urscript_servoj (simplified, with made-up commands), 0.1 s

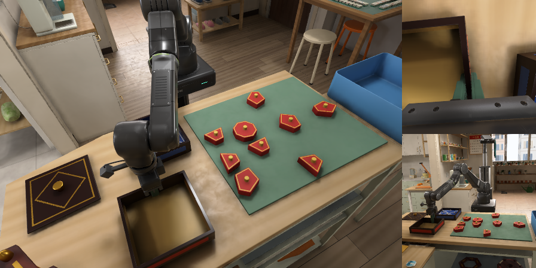R joints 25 65 47 0 69 67, 648 -353 27, -1 0 -100, -100 4 1, 8. Torso joints 473. Base. Camera 1037 -361 616, -64 28 -72, 45 89 -6
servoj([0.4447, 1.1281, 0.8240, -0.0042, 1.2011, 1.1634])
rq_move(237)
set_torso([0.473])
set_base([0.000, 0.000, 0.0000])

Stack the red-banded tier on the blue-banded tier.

servoj([0.4462, 1.0895, 0.8178, 0.0000, 1.2347, 1.1598])
rq_move(255)
